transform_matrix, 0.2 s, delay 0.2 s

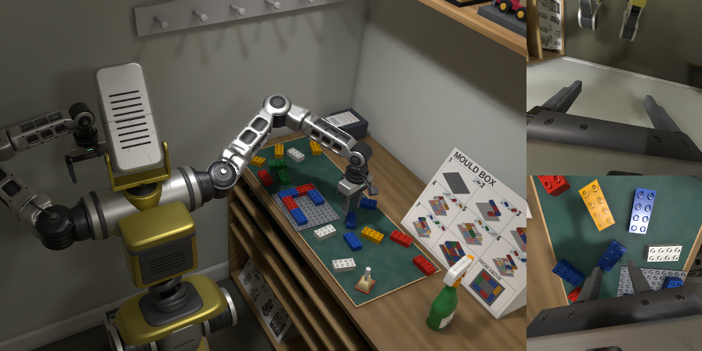R -50 -629 72, 0 1 -100, -25 97 1, 46. L 333 73 175, 0 0 -100, 0 100 0, 110. Base. Camera -1031 236 1216, 68 -38 -63, -46 -89 3
right matrix: -0.969 -0.249 0.001 -0.050 -0.249 0.969 0.006 -0.629 -0.002 0.005 -1.000 0.072; gripper: 0.046
left matrix: -1.000 0.000 -0.001 0.333 0.000 1.000 -0.002 0.073 0.001 -0.002 -1.000 0.175; gripper: 0.110
base: 0.000 0.000 0.000

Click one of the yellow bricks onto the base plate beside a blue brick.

right matrix: -0.899 -0.438 0.001 -0.135 -0.438 0.899 0.002 -0.655 -0.002 0.002 -1.000 0.065
left matrix: -1.000 0.000 0.000 0.333 0.000 1.000 -0.001 0.073 0.000 -0.001 -1.000 0.175
